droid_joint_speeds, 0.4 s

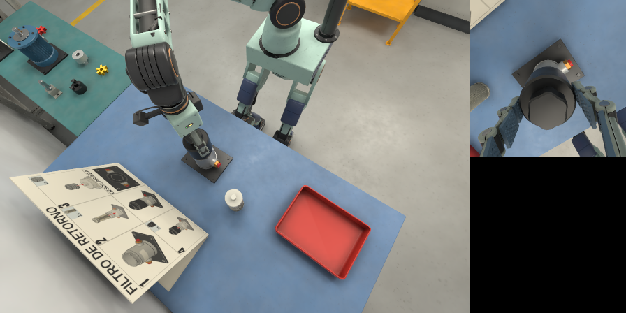R joints 53 60 93 93 -60 90 -114, 530 -16 166, 1 1 -100, -41 -91 -1, 74. Torso joints 290. Camera 673 250 721, -26 -24 -93, -52 85 -8

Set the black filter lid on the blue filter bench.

[0.00, 0.00, 0.03, -0.03, 0.02, 0.03, -0.21, 0.53, 0.000]
